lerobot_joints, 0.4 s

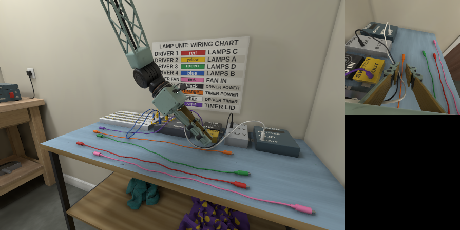R joints 23 52 103 -88 41 -37, 756 -551 894, 2 -73 -69, -100 -3 1, 23. Torso joints 145. Camera 185 -648 1155, 89 36 -29, 38 -92 0
{"j1.pos": 23.0, "j2.pos": 52.4, "j3.pos": 102.5, "j4.pos": -88.2, "j5.pos": 41.4, "j6.pos": -36.6, "grip.pos": 13, "t1.pos": 144.7}

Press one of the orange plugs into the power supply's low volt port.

{"j1.pos": 25.4, "j2.pos": 53.3, "j3.pos": 100.3, "j4.pos": -88.6, "j5.pos": 40.2, "j6.pos": -38.5, "grip.pos": 13, "t1.pos": 144.7}
